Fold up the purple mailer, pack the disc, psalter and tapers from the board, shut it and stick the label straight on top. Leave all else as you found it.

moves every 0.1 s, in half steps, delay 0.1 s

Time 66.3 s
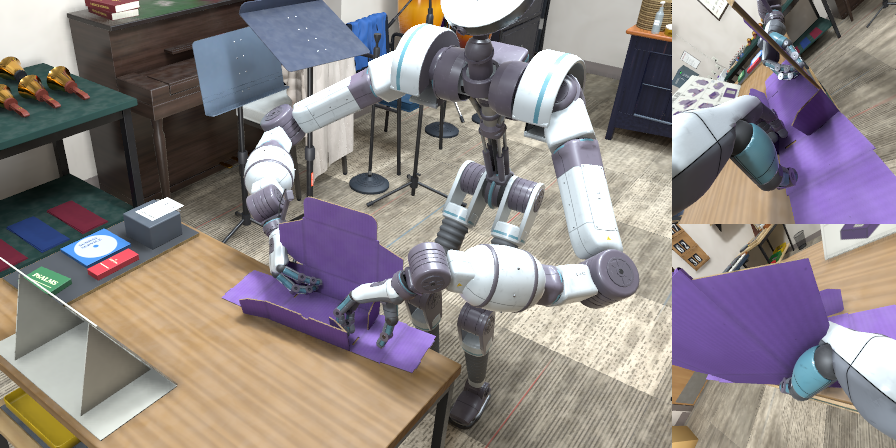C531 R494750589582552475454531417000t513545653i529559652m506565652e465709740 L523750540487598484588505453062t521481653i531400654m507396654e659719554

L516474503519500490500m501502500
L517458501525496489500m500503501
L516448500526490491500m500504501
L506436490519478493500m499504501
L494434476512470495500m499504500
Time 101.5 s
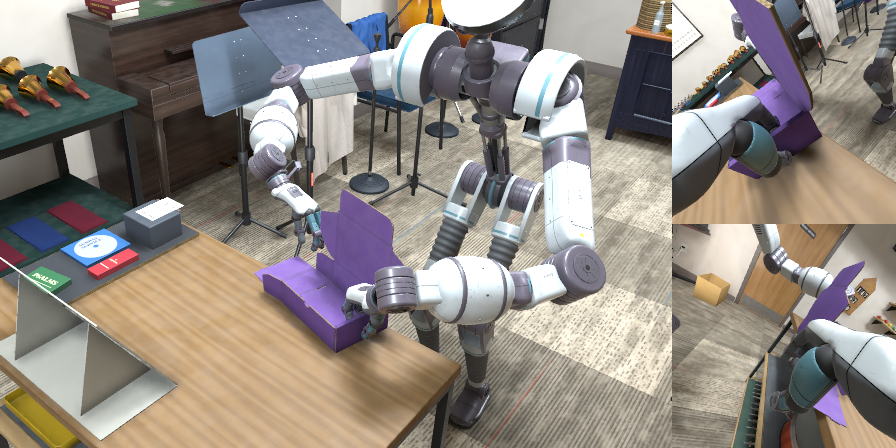C531 R491751637517596478559473424059t521518653i530597655m506598655e470689776 L522752546495600507552509415003t522451651i530427653m506428652e639715551

R501502430 L500528500501500498500
R459502440503502503500
R442502438513500506500e481534424
R450504429524500512500
R466502416528500513500
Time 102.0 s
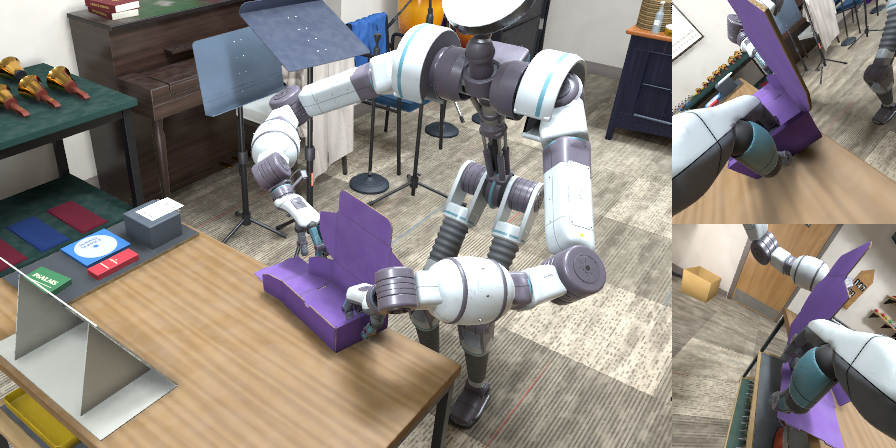C531 R490751622514597482557477421059t521518653i530597655m506598655e468702761 L522752546495600507552509415003t522451651i530427653m506428652e638715551

R488502409528500508500 L501528498
R512500411521500500500
R531500419514500493500
R550502437511500491500
R560502456509500489500
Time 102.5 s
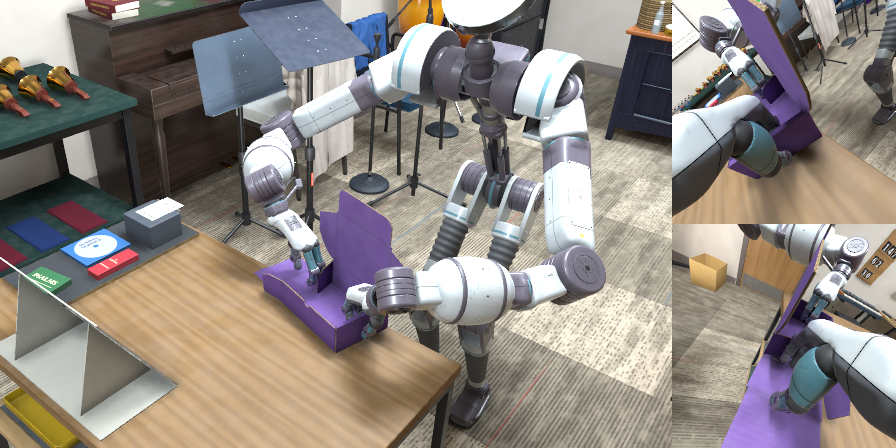C531 R490751600513599502558494419058t521518653i530597655m506597655e465713726 L522752546495600508552509415003t522451651i530427653m506428652e638715551

R553502477508500491500
R542502491504500493500
R523502498
R505502497500500500500
R482490493494500510500
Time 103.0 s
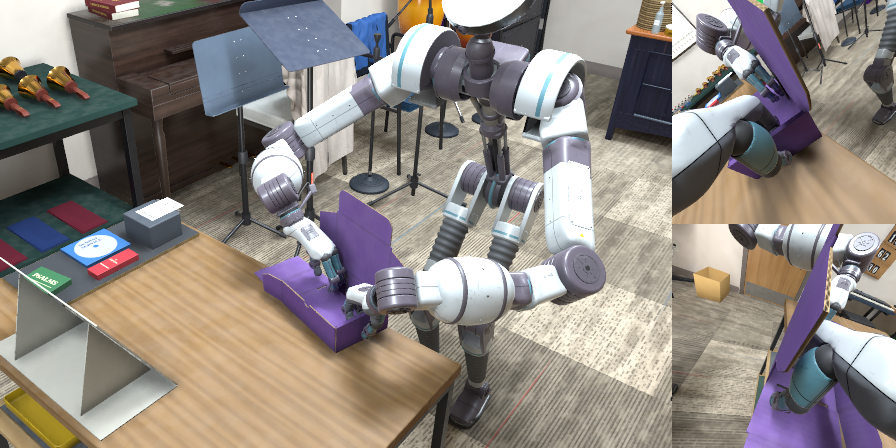C531 R501751596519598507558495419058t521518653i529596654m506597655e467716722 L522752546495600508552509415003t522451651i530427653m506428652e638715551

R465476492486502520500
R443458497485506521500i501501500
R428450499487512518500
R415442502492520509500
R407442503500526500500
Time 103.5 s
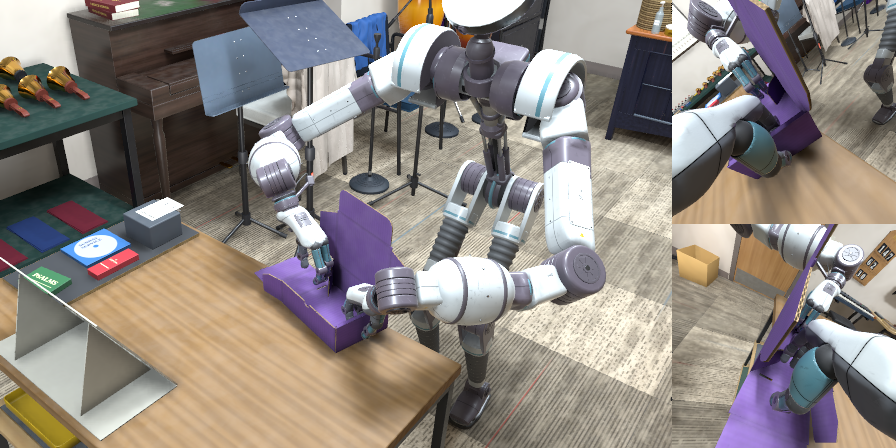C531 R490743595505600497555495417059t521518653i530597654m506598655e464711726 L522752546495600508552509415003t522451651i530427653m506428652e638715551

R400458497509528492500i499500500
R399480486516528484500e482474477
R401498477520526480500
R408508475522524480500
R433544478523514488500
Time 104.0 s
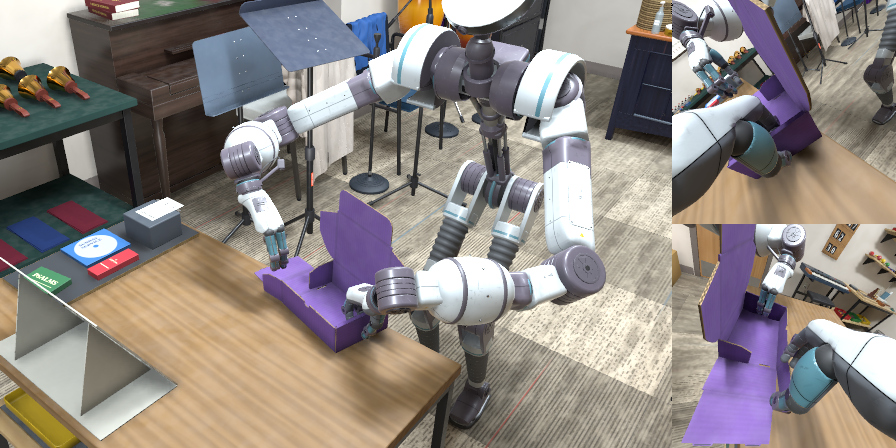C531 R463734594515599505531500405059t521518653i529598654m506598655e459703721 L522752546495600508552509415003t522451651i530427653m506428652e638716551

R462576486523506498500
R499582510511506499500
R527564536495510496500
R547544555481516495500
R559528557473518495500 L500526500
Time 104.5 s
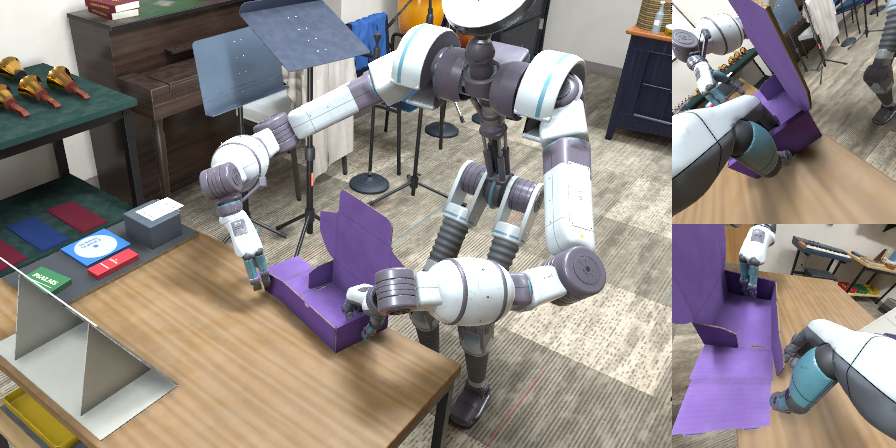C531 R459748595522597514524508403059t521518653i529598654m506598655e461707721 L522752546495600508552510415003t523451651i530427653m506428652e638716551

R560518540472506502500i501499500e521504606
R556512521475490511500
R544508503483478517500
R535506495486472520500
R533506483489468519500
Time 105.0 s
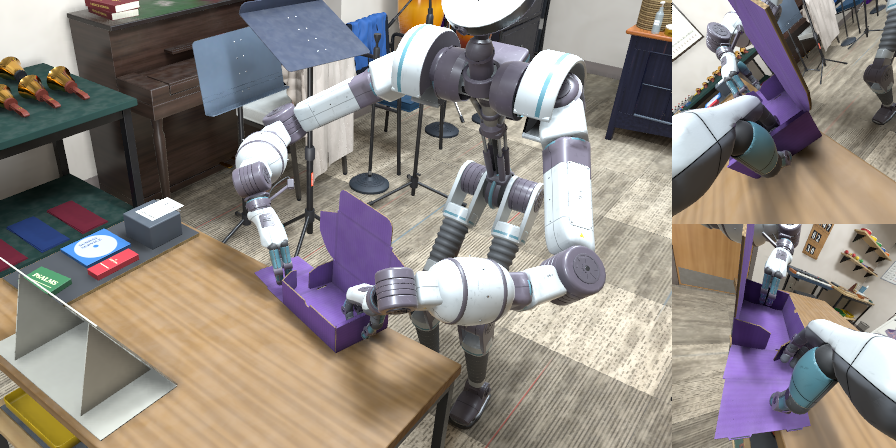C531 R473752603516598493525489404059t521518653i530597654m506598655e466709743 L522752546495600508552509415003t522451651i530427653m506428652e638716551

R534504471492466519500
R535502459493466520500
R532502449493468520500
R524502437495478522500
R515502429498488524500
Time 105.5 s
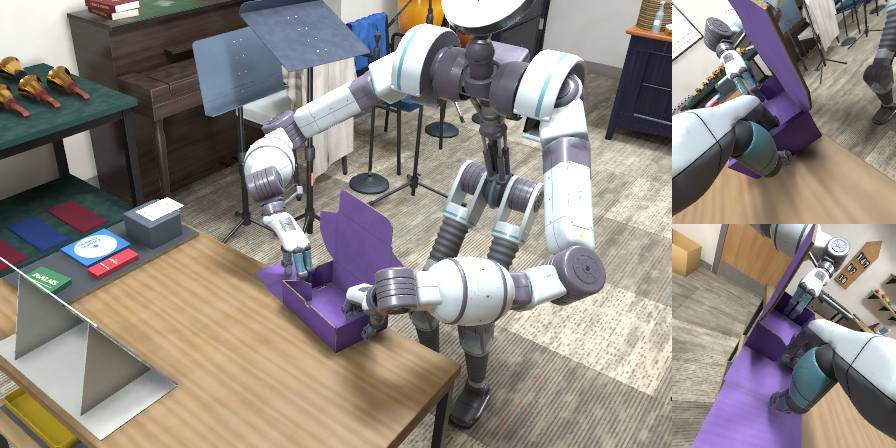C531 R481752596501599486553488416058t521518653i530597654m506597655e466713734 L522752546495600508552509415003t522451651i530427653m506428652e638716551

R503498434500496521500
R494498448501500517500
R492500472
R496500492502500501500
R502488510506500490500
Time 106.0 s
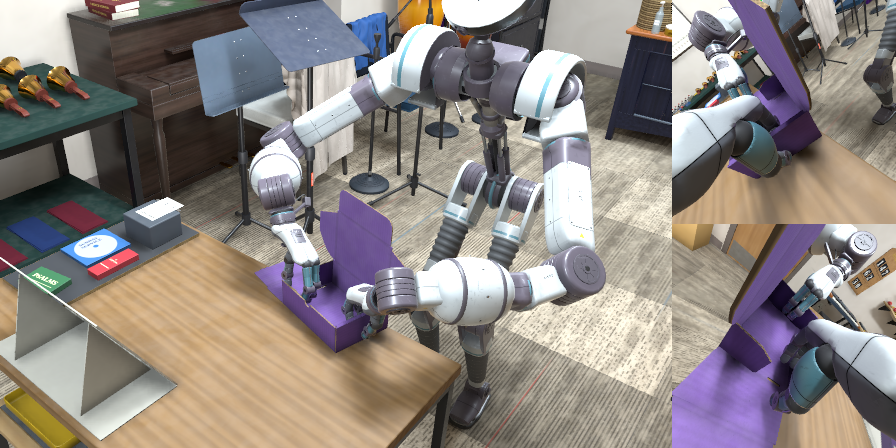C531 R482752582486598486559497419058t521518653i530597654m506597655e466715719 L522752546495600508552509415003t522451651i530427653m506428652e638716551

R508474522512500479500
R506456534516500472500
R503444539520498467500
R496430546523500467500
R486422551525500467500
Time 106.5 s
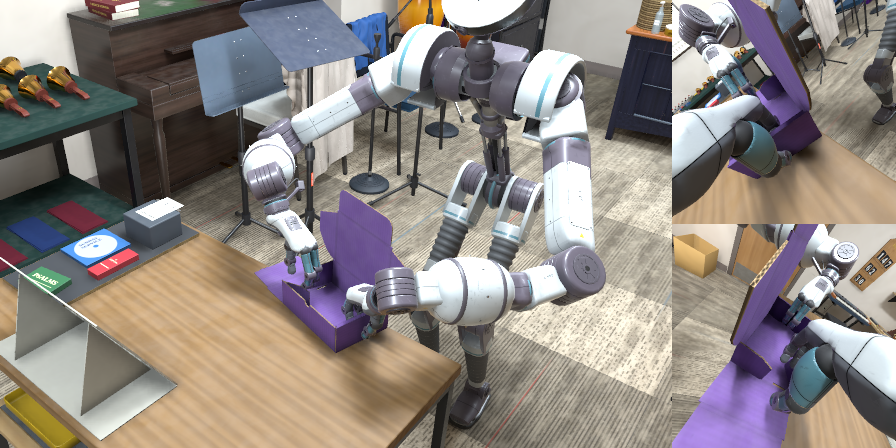C531 R485743589503600496559495419058t521518653i530597654m506597655e463711720 L522752546495600508552509415003t522451651i530427653m506428652e638716551

R491434560525500467500
R503452568524500468500e487472531
R521476572516500477500
R530490570510500488500
R537502568
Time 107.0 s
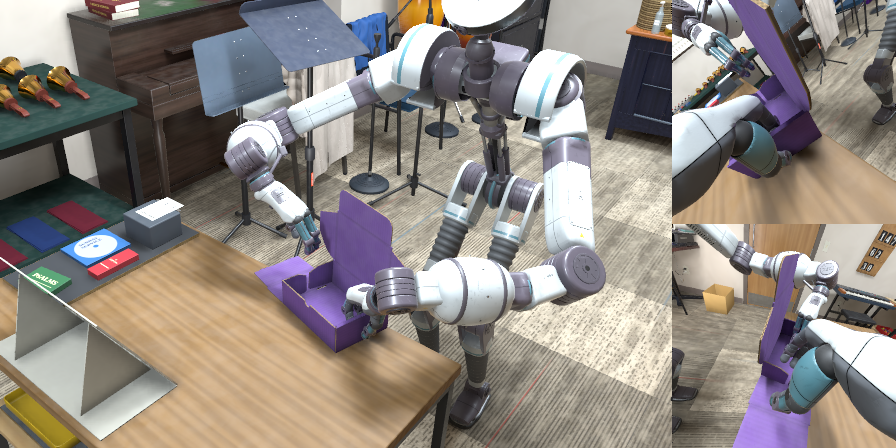C531 R486727606528595513557495418059t521518653i530597654m506597655e460704726 L522752546495600508552509415003t523451651i530427653m506428652e638715551

R533504567
R499512572495500506500
R463520579488500514500
R450528573480504512500
R456534559473508504500
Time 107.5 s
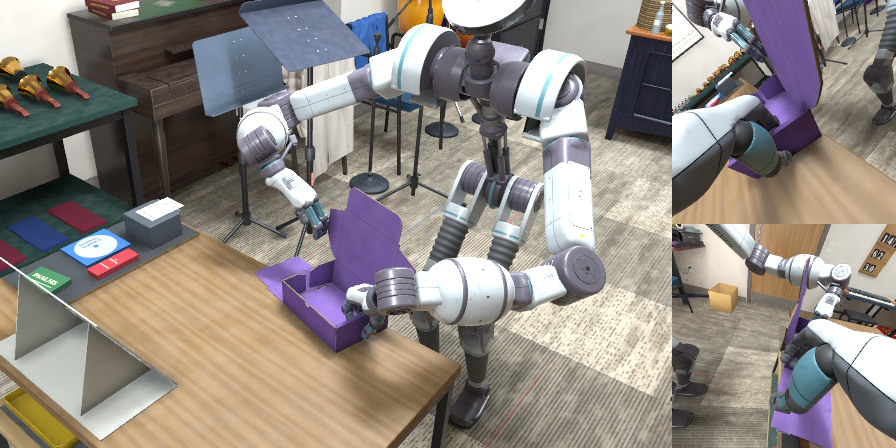C531 R489729625525596511557495418059t521518653i530597654m506597655e461698749 L522752546495600508552509415003t522451651i530427653m506428652e638716551

R471534541469512497500e527446608
R483532527467514493500e524440593
R489530519468514491500e521444575
R489530517471514491500e521460559
R490530515472512492500e523476551
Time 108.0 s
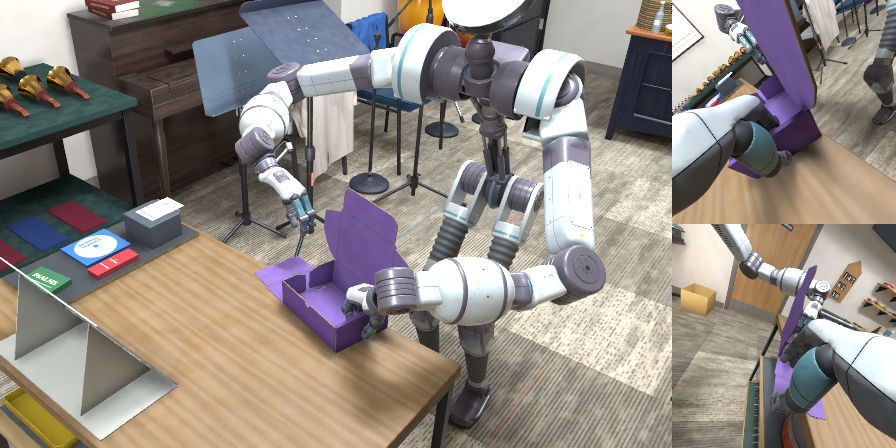C531 R482736635526595482548471417059t521518653i530597654m506598655e467683775 L522752546495600508552509415003t522451651i530427653m506428652e638715551

R491530514474512494500
R491528514475512492500
R491528514474512491500
R491528514472512492500
R491526514477512494500
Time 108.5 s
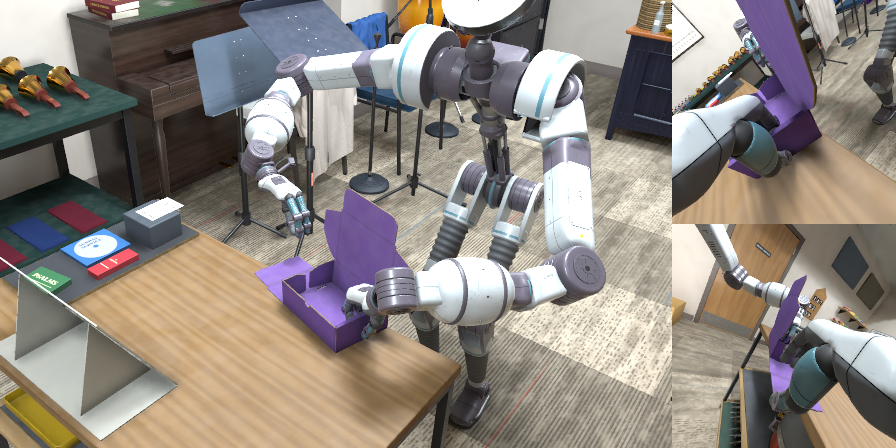C531 R480743639528586457537449422059t521518653i530597654m506598655e475683786 L522752546495600508552509415003t522451651i530427653m506428652e638716551

R494516508
hold
hold
hold
R496516505485506496500e541548513
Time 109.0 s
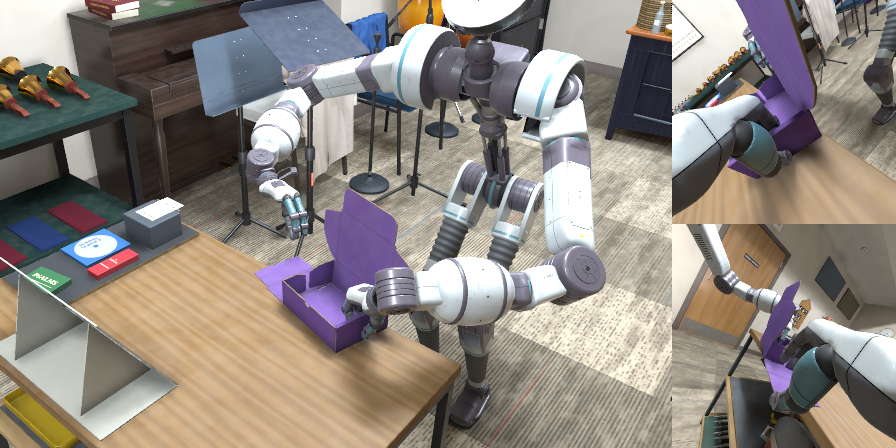C531 R479745640528580447531440426059t521518653i530597654m506598655e483692791 L522752546495600508552509415003t522451651i530427653m506428652e638716551

R493530515472512492500
R491542524466516490500
R489538522465516492500
R490538518465516492500
R493536515468514491500e617610478
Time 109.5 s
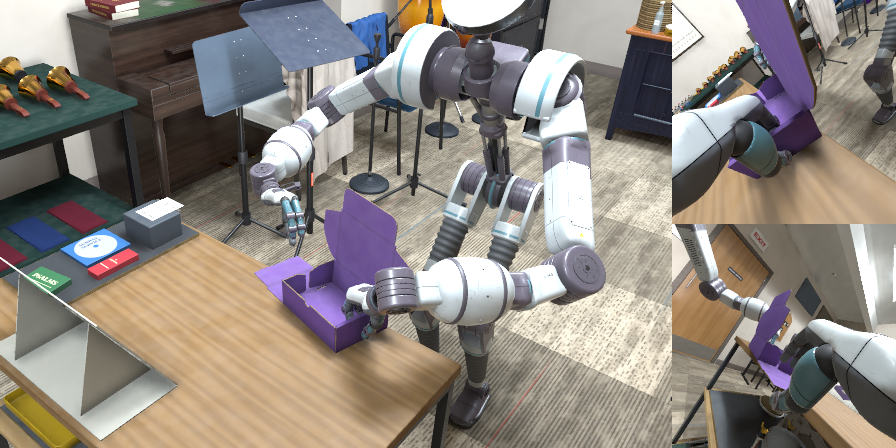C531 R478751644526564428521423439059t521518653i530597654m506598655e504715794 L522752546495600508552509415003t522451651i530427653m506428652e638716551

R494530510475512492500e597588472
R495522506482508493500e572564474
R497512500e538534482
R498506499498502499500e514512493
hold
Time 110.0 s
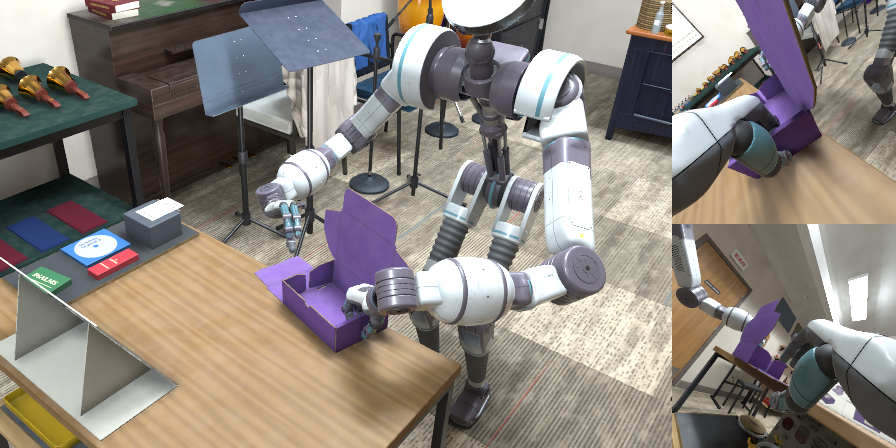C531 R477756646522547414511412454059t521518653i530597654m506598655e526735789 L522752546495600508552509415003t522451651i530427653m506428652e638716551

hold
R499534492e521530475
R500568487e532548456
R504586480e525546451
R505578475500498500500e512532458
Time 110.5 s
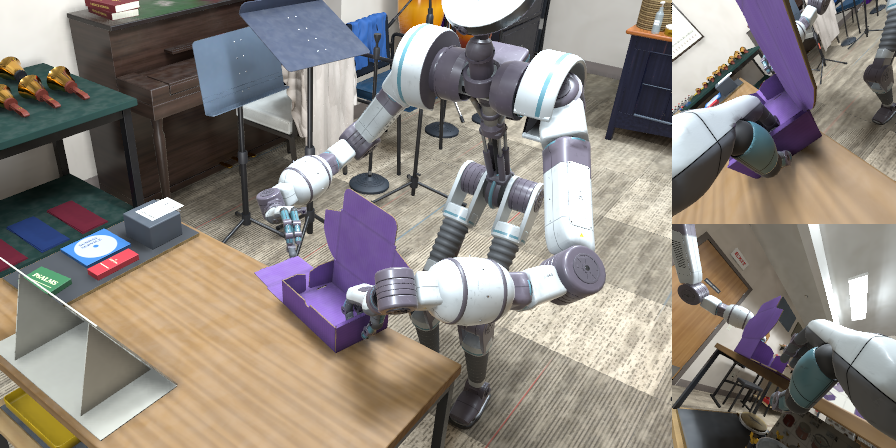C531 R477763645521547414511412454059t521518653i530597654m506598655e530740784 L522752546495600508552509415003t522451651i530427653m506428652e638716551

R515554466e507524467
R522524458e504518477
R521494463e501506493
R512472473504502501500e495494506
R506446484509500502500e478474526
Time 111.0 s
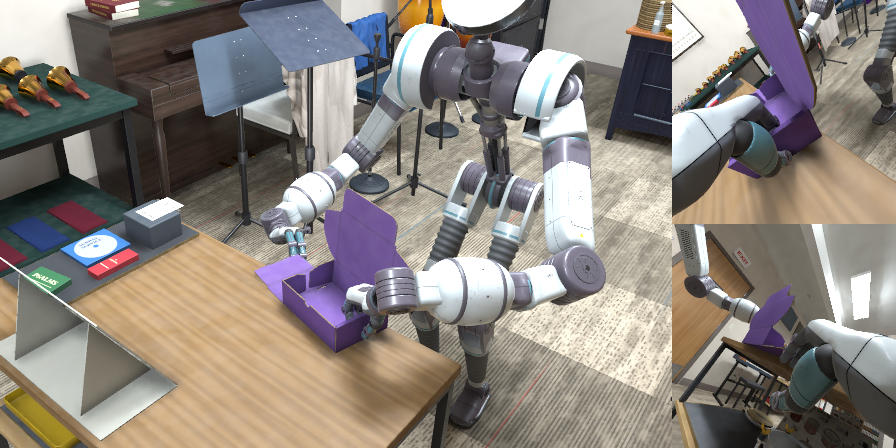C531 R481773637522546414511411455059t521518653i530597654m506597654e532746776 L522752546495600508552509415003t522451651i530427653m506428652e638716551

R503426487513500503500e457456539
R503414481516496506500e433442540
R500414472516492506500e413438526
R487424453512484505500e396450491
R475438440507478501500e388466453
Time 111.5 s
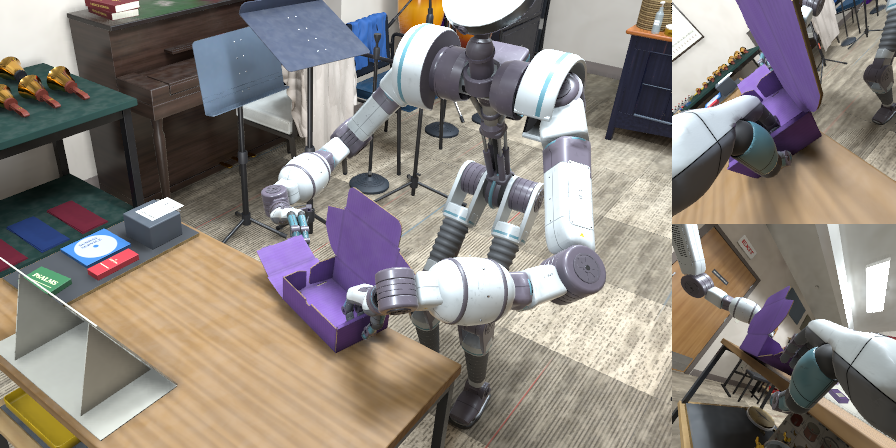C531 R483755633522557421516418445058t521518653i530597654m506597654e518735784 L522752546495600508552509415003t522451651i530427653m506428652e638715551

R473446430503472500500e394480424
R479450428500468500500e419504403
R501452430497466497500e451528394
R525458432494468495500e467530399
R541468430495478496500
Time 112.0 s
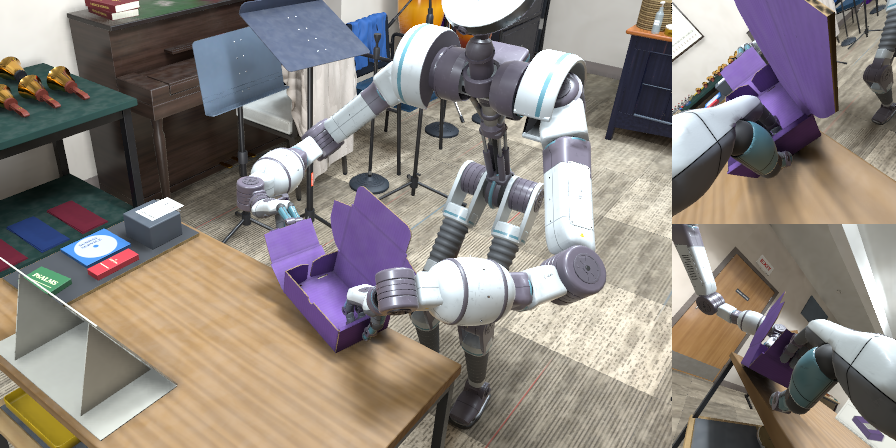C531 R480740616541558430530419450058t521518653i530597654m506597654e495732764 L523752545495600508552509415003t523452651i530428653m506429652e639715551

R545480428m501501500
R540488440500498500500
R529492456
R515496476
Ri499502500m499500500e497498497
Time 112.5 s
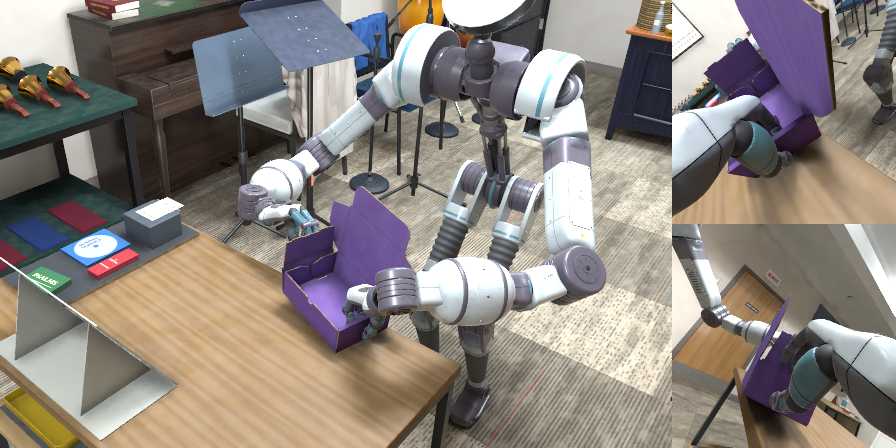C531 R491733601549556433533417455058t521518653i530596654m506598654e492737748 L522752545495600508552509415003t523452651i530428653m506429652e638715551

hold
hold
Ri500502501
R500504494502500501500
R507506482510500506500
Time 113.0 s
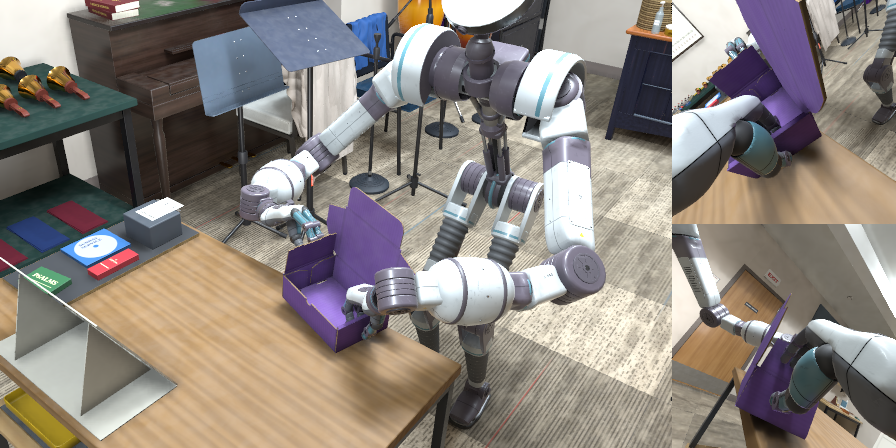C531 R491733600549556433533417455059t521518653i529597654m505598654e492737749 L522752546495600508552509415003t522452651i530428653m506429652e638715551

R514508468520500514500
R518510460527500520500i500502500
R518512460530500523500
R513510469532500521500
R505508478532502521500e436434477
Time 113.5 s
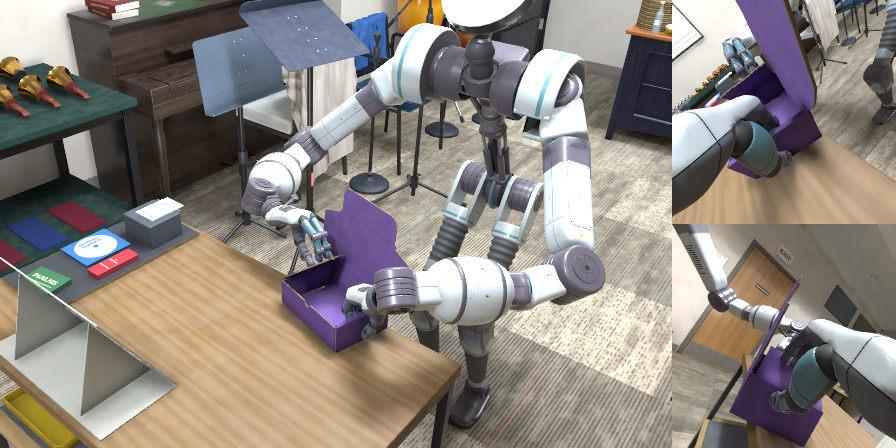C531 R494736594541572445543431442059t521518653i530598655m505597654e481728745 L522752546495600508552509415003t522451651i530427653m506428652e638715551

R500510482532502524500i500499500
R500510482530500523500
R500510482529500522500
R499512483526500519500
R493524486517500511500
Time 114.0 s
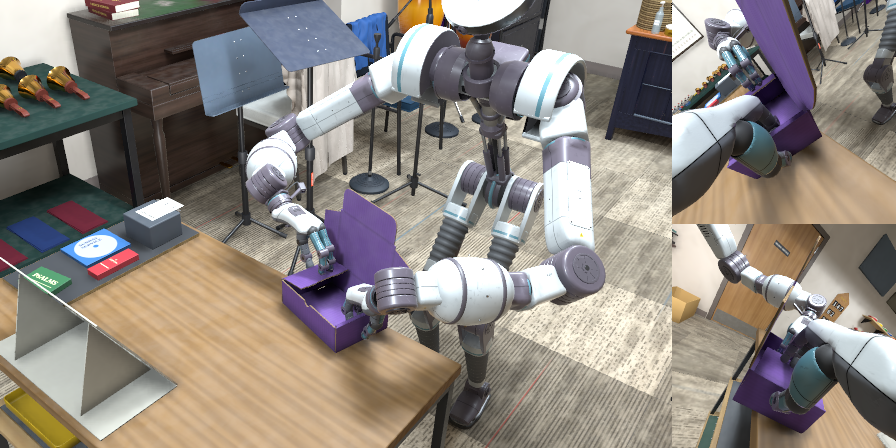C531 R495739590524591467554459426059t521518653i530598655m506597654e467714736 L522752546495600508552509415003t522451651i530427653m506428652e638715551

R487538487m501500501
R486544488500500500500
R486538491497500497500
R491524495m500499500
R495512496
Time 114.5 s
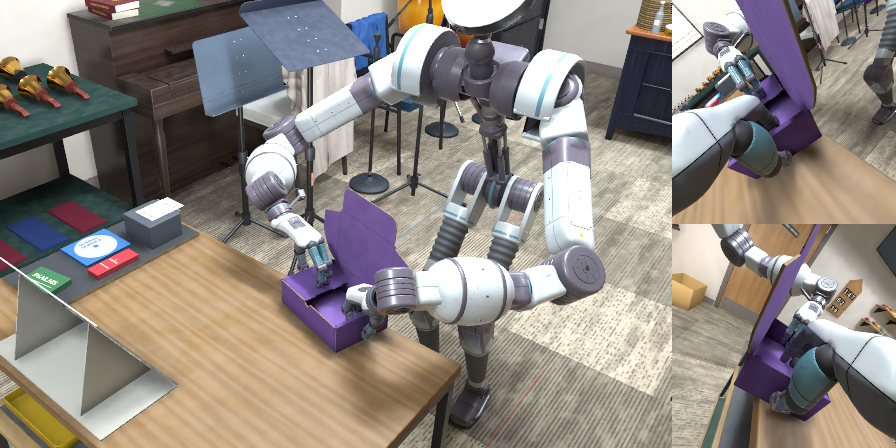C531 R493746588521594473556466424060t521518653i530598655m507598655e467715731 L522752546495600508552509415003t522451651i530427653m506428652e638716551

Ri500499499m499498499
hold
Rt500502500
R498504496497500497500t500505500i500500501m500499500
R498504496494500495500i500500501
R498508496500502500500t500505500
